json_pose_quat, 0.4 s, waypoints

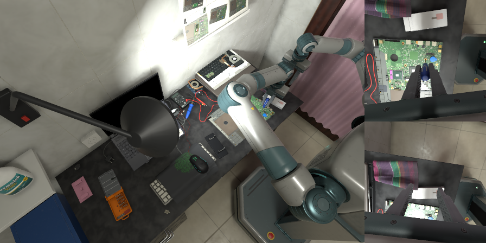R 497 -348 147, 0 0 -100, -100 1 0, 60. L 475 -161 115, 0 0 -100, -99 -17 0, 19. Base. Camera 252 577 1131, 39 -27 -88, -65 -76 -5
{"right": {"position": [0.497, -0.348, 0.147], "rotation": [0.001, 0.703, -0.711, 0.000], "gripper": 0.060}, "left": {"position": [0.475, -0.161, 0.115], "rotation": [0.000, -0.764, 0.645, 0.002], "gripper": 0.019}, "base": [0.000, 0.000, 0.000]}

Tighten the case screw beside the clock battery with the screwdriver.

{"right": {"position": [0.497, -0.347, 0.147]}, "left": {"position": [0.477, -0.159, 0.115], "rotation": [0.004, -0.982, 0.191, 0.001], "gripper": 0.000}}
